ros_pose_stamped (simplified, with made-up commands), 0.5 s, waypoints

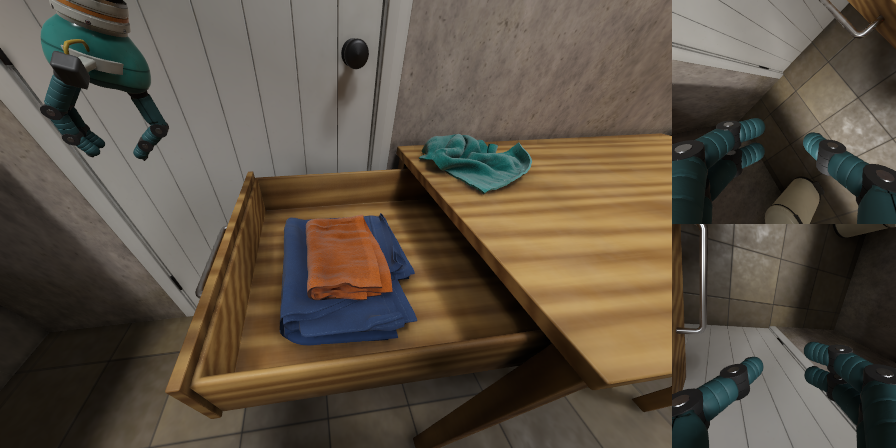R 631 -46 927, 26 30 -92, 33 87 38, 34, tips 0 -26 145, 12 25 147, -12 25 147. L 487 115 919, 52 -6 -85, -85 -18 -50, 32, tips 0 25 146, 12 -24 146, -12 -24 146. Base. Head -43 40. Camera 170 -58 1051, 56 -52 -64, -68 -73 0
right_pose: {position: {x: 0.6310, y: -0.0456, z: 0.9265}, orientation: {x: 0.188, y: 0.961, z: 0.175, w: 0.101}}
right_gripper: {position: 0.0339}
right_thumb: {thumb_x: 0.0000, thumb_y: -0.0262, thumb_z: 0.1453}
right_index: {index_x: 0.0115, index_y: 0.0247, index_z: 0.1466}
right_middle: {middle_x: -0.0115, middle_y: 0.0250, middle_z: 0.1466}
left_pose: {position: {x: 0.4871, y: 0.1148, z: 0.9185}, orientation: {x: -0.733, y: 0.624, z: -0.225, w: 0.149}}
left_gripper: {position: 0.0318}
left_thumb: {thumb_x: 0.0000, thumb_y: 0.0251, thumb_z: 0.1458}
left_index: {index_x: 0.0115, index_y: -0.0238, index_z: 0.1461}
left_middle: {middle_x: -0.0115, middle_y: -0.0239, middle_z: 0.1465}
base: {forward: 0.0000, left: 0.0000, turn_left: 0.000}
head: {pan: -0.751, tilt: 0.699}

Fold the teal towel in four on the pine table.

right_pose: {position: {x: 0.6308, y: -0.0457, z: 0.9266}, orientation: {x: 0.188, y: 0.961, z: 0.175, w: 0.102}}
right_gripper: {position: 0.0343}
right_thumb: {thumb_x: 0.0000, thumb_y: -0.0260, thumb_z: 0.1455}
right_index: {index_x: 0.0115, index_y: 0.0250, index_z: 0.1469}
right_middle: {middle_x: -0.0115, middle_y: 0.0251, middle_z: 0.1469}
left_pose: {position: {x: 0.4876, y: 0.1145, z: 0.9188}, orientation: {x: -0.732, y: 0.623, z: -0.230, w: 0.152}}
left_gripper: {position: 0.0321}
left_thumb: {thumb_x: 0.0000, thumb_y: 0.0251, thumb_z: 0.1461}
left_index: {index_x: 0.0115, index_y: -0.0242, index_z: 0.1462}
base: {forward: -0.0303, left: -0.0163, turn_left: -0.031}
head: {pan: -0.748, tilt: 0.699}
